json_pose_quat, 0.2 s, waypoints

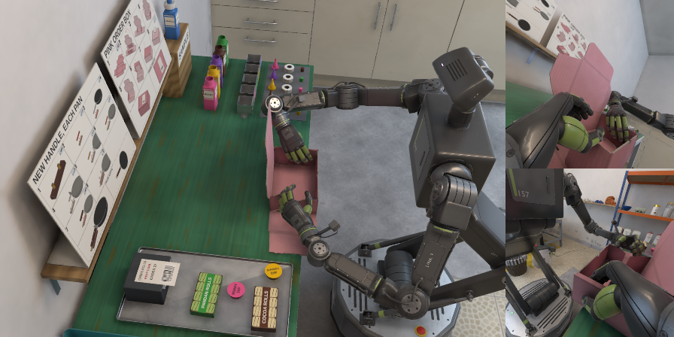R 437 -119 843, -53 4 -85, -26 94 21, 4, tips 17 37 121, 22 58 125, 5 54 121, -13 48 114, -24 44 105. L 454 94 883, -7 -98 -19, -86 15 -49, 32, tips 28 -30 123, 21 -77 125, 4 -77 125, -11 -80 121, -28 -80 109. Base. Camera 495 1230 2160, 7 -69 -72, -99 -12 2
{"right": {"position": [0.437, -0.119, 0.843], "rotation": [0.270, 0.156, -0.948, -0.065], "gripper": 0.004, "thumb": [0.017, 0.037, 0.121], "index": [0.022, 0.058, 0.125], "middle": [0.005, 0.054, 0.121], "ring": [-0.013, 0.048, 0.114], "little": [-0.024, 0.044, 0.105]}, "left": {"position": [0.454, 0.094, 0.883], "rotation": [0.339, 0.364, -0.679, 0.540], "gripper": 0.032, "thumb": [0.028, -0.030, 0.123], "index": [0.021, -0.077, 0.125], "middle": [0.004, -0.077, 0.125], "ring": [-0.011, -0.080, 0.121], "little": [-0.028, -0.080, 0.109]}, "base": [0.000, 0.000, 0.000]}

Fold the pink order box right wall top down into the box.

{"right": {"position": [0.437, -0.122, 0.839], "rotation": [0.269, 0.148, -0.950, -0.064], "gripper": 0.000, "thumb": [0.017, 0.055, 0.115], "index": [0.021, 0.047, 0.121], "middle": [0.005, 0.047, 0.118], "ring": [-0.010, 0.040, 0.108], "little": [-0.019, 0.037, 0.100]}, "left": {"position": [0.454, 0.093, 0.872], "rotation": [0.339, 0.369, -0.678, 0.538], "gripper": 0.045, "thumb": [0.015, -0.018, 0.124], "middle": [0.004, -0.077, 0.126], "ring": [-0.012, -0.079, 0.121]}}
